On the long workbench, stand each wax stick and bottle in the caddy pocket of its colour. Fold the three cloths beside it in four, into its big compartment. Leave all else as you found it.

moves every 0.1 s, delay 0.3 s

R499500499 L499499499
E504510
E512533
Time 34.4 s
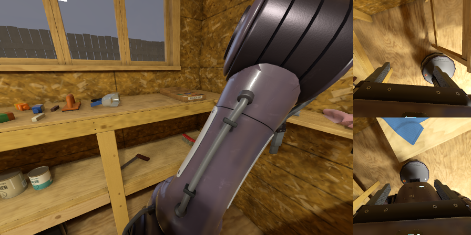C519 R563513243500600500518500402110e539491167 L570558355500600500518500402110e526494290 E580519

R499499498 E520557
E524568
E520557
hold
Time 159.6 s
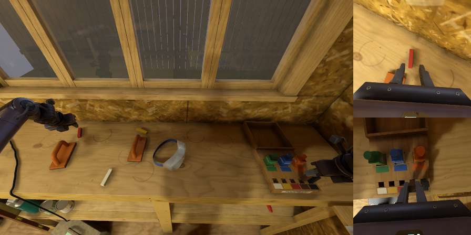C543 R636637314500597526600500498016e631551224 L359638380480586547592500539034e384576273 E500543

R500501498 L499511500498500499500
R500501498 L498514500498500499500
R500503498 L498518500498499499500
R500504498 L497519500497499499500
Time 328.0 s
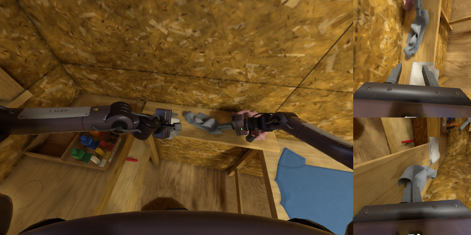C552 R557653356419553527450415517002e619577268 L499626346544567560490570429050e395558292 E500552

R498496499500500499500 L498499499500499500510
R497493499 L498499498500499499500
R496487499499500497500 L499499498499500498500
R495481499498500495500 L498499498499500498500
R493474499498499494500 L497498498499500497500
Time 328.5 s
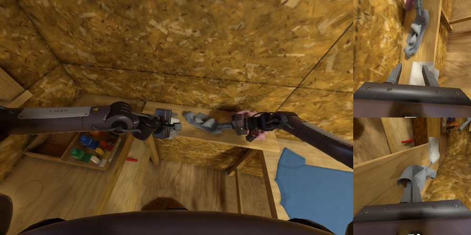C552 R556652356420553527450415517002e619577268 L499626346544567560490570429050e395558292 E500552

R491470499498499494500 L497499498499500496500
R491469500499499492500 L497499498498499495500
R491470499500498491500 L497499498498499495500
R492472498502496491500 L497497498498500494500
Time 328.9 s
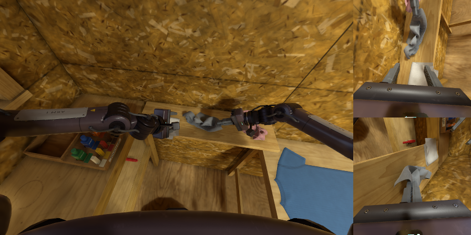C552 R554643357424560525443420519002e621573268 L499626346546566559493569428060e393558291 E500552

R493475498505493490500 L496497497498500494500
R494478497507491489500 L496498497497499493500
R494480497508490488500 L496498497496499492500
R494482497508490488500 L496497498496499491500
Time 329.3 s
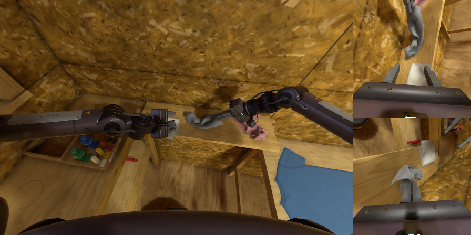C552 R551631357431569523432428515002e622567269 L498625345551564557499567426060e390559288 E500552

R494482497508490488500 L496496497497499490500
R494482497509489488500 L495497497497499489500
R494481497509489488500 L494497497496499489500
R494481497509489489500 L494496497495498488500
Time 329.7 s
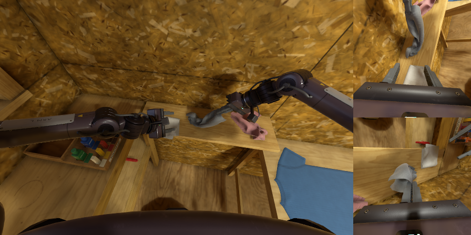C551 R549622356441578522420441495002e622563272 L497624345558560554509562422060e387560283 E500552

R495482498509489489500 L494495496495498487500
R495482498509490488500 L494495496495499487500
R495481498509490488500 L494495497494499486500
R495481498509489488500 L493496497494498486500e495501491
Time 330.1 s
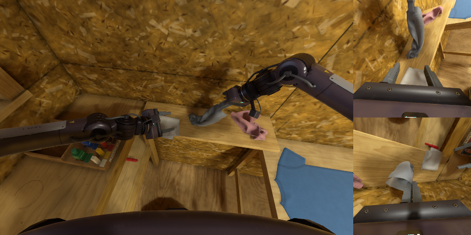C551 R547614355452584525413458474002e621559275 L494623344567553552521554418060e383562277 E500552

R495481498509489488500 L493495496495498486500
R495481498509490488500e493487511 L494495496495499486500
R495481498509490488500e494482509 L495496496495499487500
R495481498509489488500e495479507 L495495497495498488500
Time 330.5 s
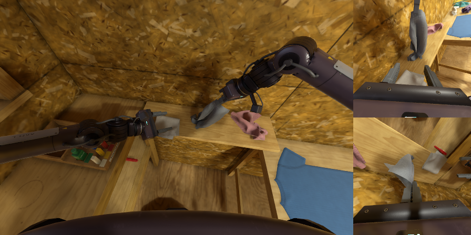C551 R545606355464588530413479455002e619555279 L492621343576542550533540415060e379563272 E500552

R496481498509489488500e495476505 L494495498496499489500
R495481498509490488500e493473505 L495496498496499489500
R495480498509490488500e492472504 L496496497496499490500
R495480499509489488500e492472502 L495497497496499491500
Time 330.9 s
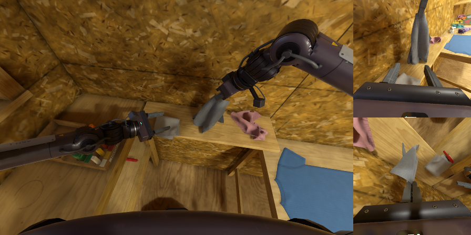C551 R543598355475589537420502440002e617547282 L489619342582530549542526413060e378564267 E500552

R495480498509489489500e491473501 L495497498497499492500
R495480498509490489500e491476501 L497497498498499492500
R495480498509490488500e491476500 L498496498498499493500
R496480499509489488500e490477499 L498497498497499494500
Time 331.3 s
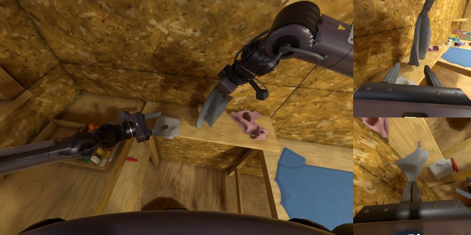C551 R541589355484587547433525430002e614534283 L487617341585521548546514412060e377565265 E500552

R495480499509490488500e491476497 L497497498498499495500
R495481498509490489500e491481498 L498498498498500496500
R495481498508490489500e492486499 L499499498498500496500
R496484499507492491500e493486498 L499498499499499497500
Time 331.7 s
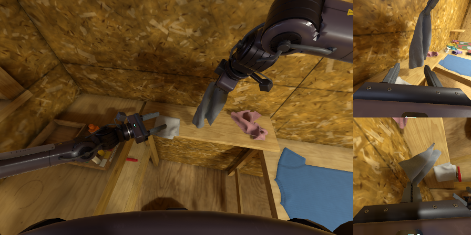C551 R538581355491582556452546425002e610524282 L486616341586514549549506413060e377566264 E500552

R497487499506494493500e493485496 L499498499500500498500
R499491498504496495500e495490497 L500498499500500498500
R500495498502497497500e498496499
R500497499
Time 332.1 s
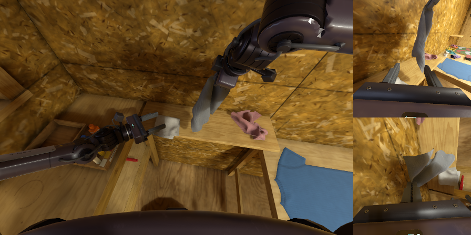C551 R536573355495576565470561426002e607516281 L485616341586510549549501413060e377567264 E500552

hold
L501500498
hold
hold
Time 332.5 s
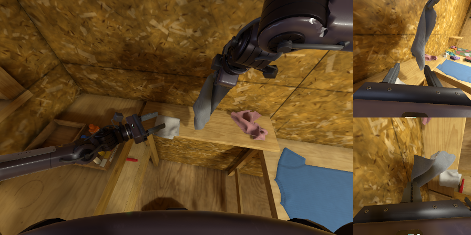C551 R536571355496575567475564427002e606513279 L485616341587509549549500413060e377567264 E500552

hold
R501500498
R502500498 L501499499
hold
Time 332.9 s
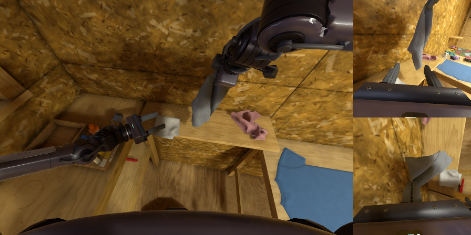C551 R536571355496575566475564427002e606513279 L485616341587509549549500413060e377567264 E500552

hold
R501499498
hold
hold
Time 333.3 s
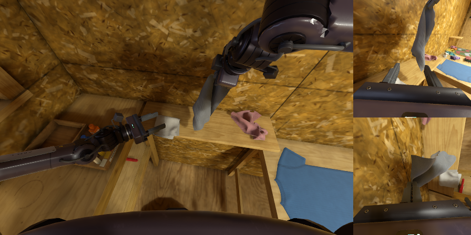C551 R536572355496575566475564427002e606513279 L485616341587509549549500413060e377567264 E500552

hold
hold
hold
hold
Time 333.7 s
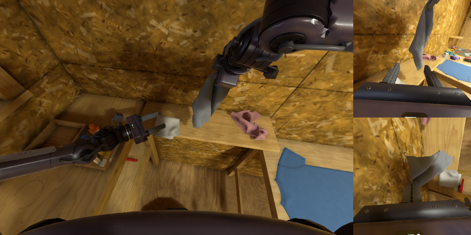C551 R536571355496575566475564427002e606513279 L485616341587509549549500413060e377567264 E500552

hold
hold
hold
hold
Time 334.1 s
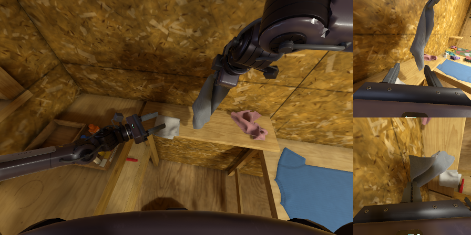C551 R536571355496575566475564427002e606513279 L485616341587509549549500413060e377567264 E500552

hold
hold
hold
hold
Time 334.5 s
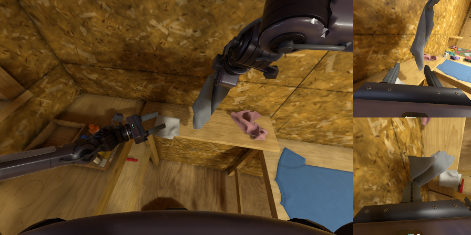C551 R536571355496575566475564427002e606513279 L485616341587509549549500413060e377567264 E500552

hold
hold
R501499499501499499500
R501499499501497497500
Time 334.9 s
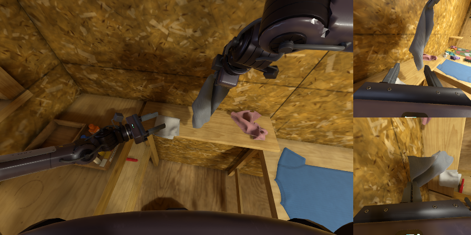C551 R536571355496575566475564427002e606513279 L485616341587509549549500413060e377567264 E500552

R500499498500495495500
R500500498500492493500
R501500499501489491500
R501499499501488489500
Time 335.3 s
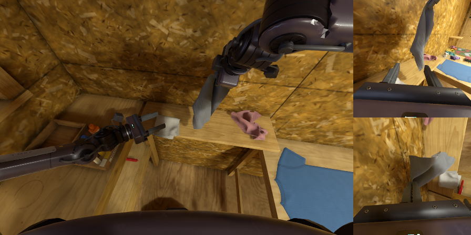C551 R536571355496574567480565427002e606513279 L485616341587509549549500413060e377567264 E500552

R501499498501487488500
R501500498501486488500
R501500498501486488500
R501499499501487488500
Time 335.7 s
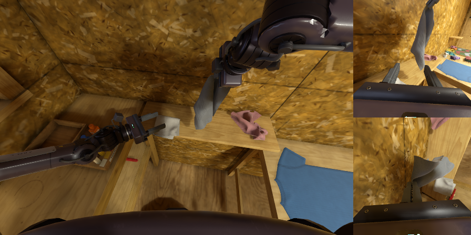C551 R536571355496574567506567426002e606512279 L485616341587509549549500413060e377567264 E500552

R500499499501487488500
R500499498501487488500
R500499498501486488500
R501499498501486488500e498496498
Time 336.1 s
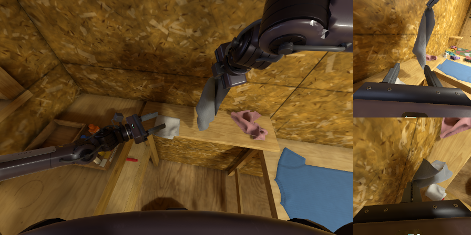C551 R536572355496574567530565430002e606512279 L485616341587509549549500413060e377567264 E500552

R501499499501487488500
R500499499501487488500
R501500499501487488500
R501500498501487488500
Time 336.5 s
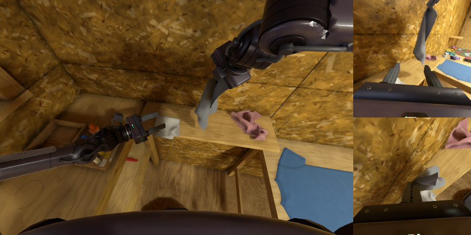C551 R536571355496574567555557440002e606511278 L485616341587509549549500413060e377567264 E500552

R501499498501489490500
R501499498500491492500
R500499498500494495500
R500499499500496497500
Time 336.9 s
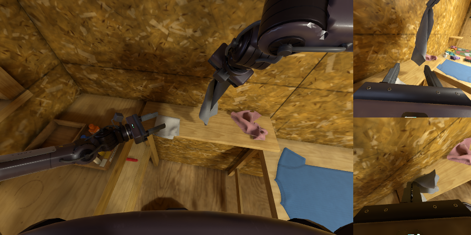C551 R536572355496574567576546454002e605510277 L485616341587509549549500413060e377567264 E500552

hold
hold
hold
hold
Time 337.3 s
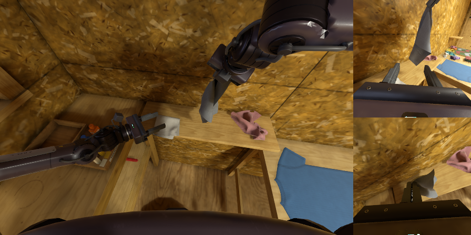C551 R536571355496575566583540460002e605509277 L485616341587509549549500413060e377567264 E500552

hold
hold
hold
hold
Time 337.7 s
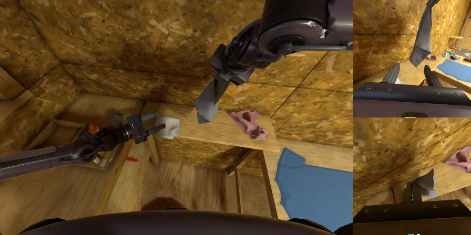C551 R536571355496575566582540460002e605509277 L485616341587509549549500413060e377567264 E500552

hold
hold
hold
hold
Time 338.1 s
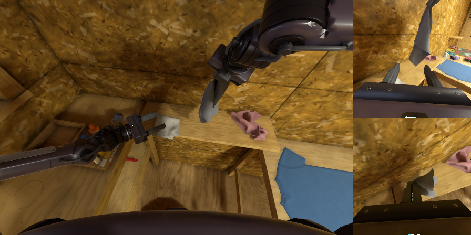C551 R536571355496575566582540460002e605509277 L485616341587509549549500413060e377567264 E500552

hold
hold
hold
hold
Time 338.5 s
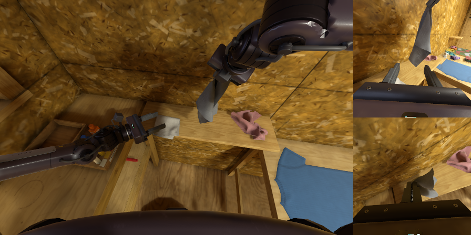C551 R536572355496575566582540460002e605509277 L485616341587509549549500413060e377567264 E500552

hold
hold
hold
hold
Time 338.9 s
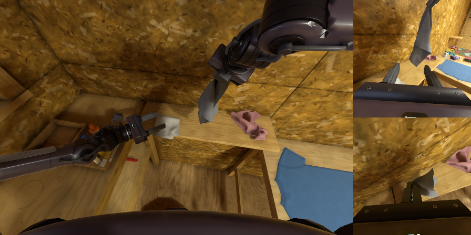C551 R536571355496575566582540460002e605509277 L485616341587509549549500413060e377567264 E500552

hold
hold
hold
hold
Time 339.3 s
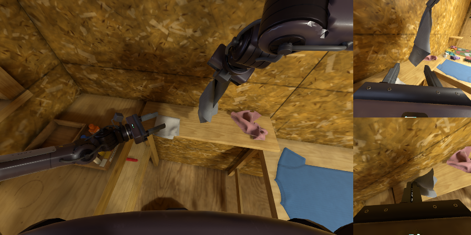C551 R536571355496575566582540460002e605509277 L485616341587509549549500413060e377567264 E500552

hold
hold
R500499498 L500499498500501500485
R498499497501499500500 L500498498500502500500
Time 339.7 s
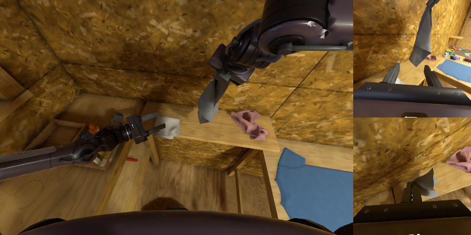C551 R536571355496575566582540460002e605509277 L485616341587509549549500413060e377567264 E500552

R496498496501497500500 L499497498500503500500
R494498495500496500500 L498497498500504499500
R491498493500495500500 L498496498500507499500
R489497492500494500500 L497495497500509500500
R487497491500493500500 L496494496500510499500
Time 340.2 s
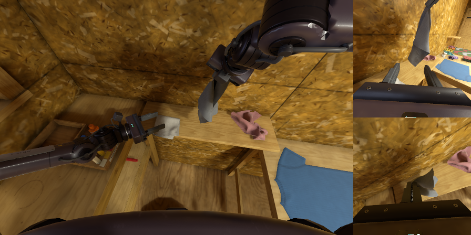C551 R535571354494574567583541462002e605509277 L485615340588509547547500412056e377567263 E500552

R484496490500492500500 L495493496500511499500
R481495489500491500500 L494492495500514499500
R479495487500490500500e496496500 L493492495500516499500
R477495486500488500500 L492491495500517499500
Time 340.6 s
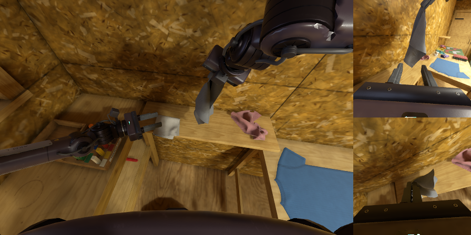C551 R530570351488574566586540469002e605509277 L483613340593508535535499406045e376566264 E500552

R475494485500487500500 L492490494500517499500
R474494483500486500500 L492490494500518498500
R473494482500486500500 L491490494500518498500
R472494483500486501500 L491489494500518499500
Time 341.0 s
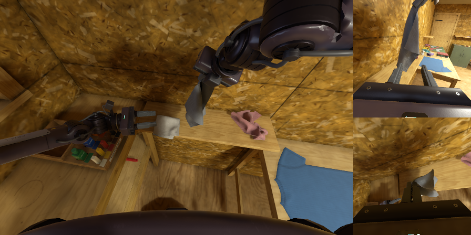C551 R520568346479574563590540483002e604508277 L480610338599506513513499401045e377564267 E500552

R474494484500487501500e491487495 L491490494500518499500
R477494485500488500500e487476486 L491491494500518498500
R479494485500489500500e486475484 L491491494500516498500
R482495487500490500500e487479485 L492491495500514499500
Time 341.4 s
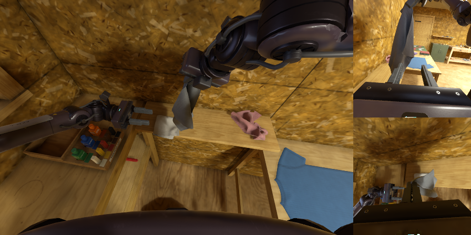C551 R508566339466575557591540503002e603507278 L475606336599504485485498401045e381562274 E500552

R485496488501491501500e488484488 L494492496501513500500
R487496490500493501500e489488491 L495494496501511499500
R490497492500494500500e489490494 L496495496500509499500
R492497494500495500500e492492495 L497496497500507500500
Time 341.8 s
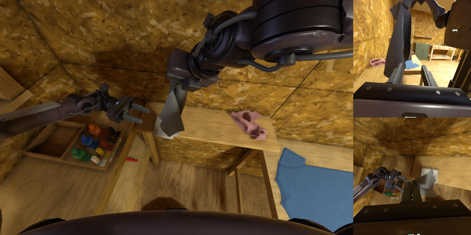C551 R498564334457575550590540518002e597496271 L471602334592501461461499408045e386560282 E500552

R494498494500496500500e494494497 L497496498500506500500
R496499495500497500500e496497499 L498498497500504500500
R498498496e497499500 L500499497500502500500
Re498500501
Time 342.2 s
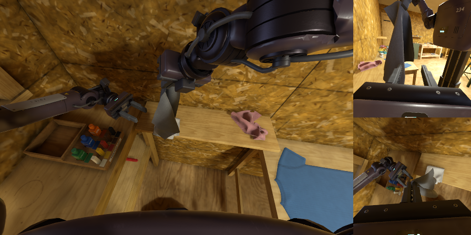C551 R492563331452574546588540526002e592491266 L468600333586501449449500414045e390557287 E500552

R501499498
L501499499
hold
hold
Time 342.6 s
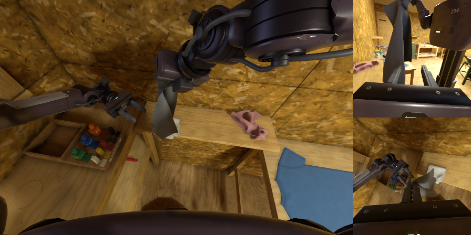C551 R491562330451575545587540529002e591490265 L467599333584500445445500416045e391557288 E500552

hold
L502499498
R502499499
hold
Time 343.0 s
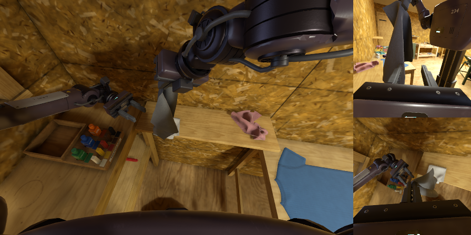C551 R491562330451575545587540529002e591490265 L467599333584500445445500416045e391557288 E500552

hold
hold
hold
hold
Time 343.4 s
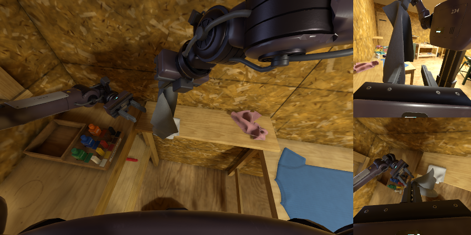C551 R491562330451575545587540529002e591490265 L468599333584500445445500416045e391557288 E500552

hold
hold
hold
hold
hold
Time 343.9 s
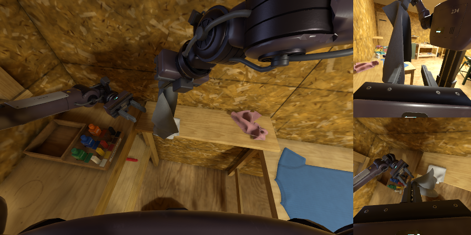C551 R491562330451575545587540528002e591490265 L468599333584500445445500416045e391557288 E500552

hold
hold
L504499497500500500479
L506500495
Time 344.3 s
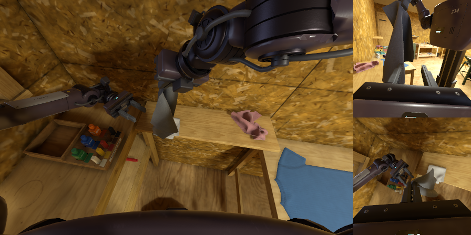C551 R491562330451575545587540529002e591490265 L468599333584500445445500416045e391557288 E500552

L510501492
L514501489501499501500
L519501485501498502500
L522501483501498502500
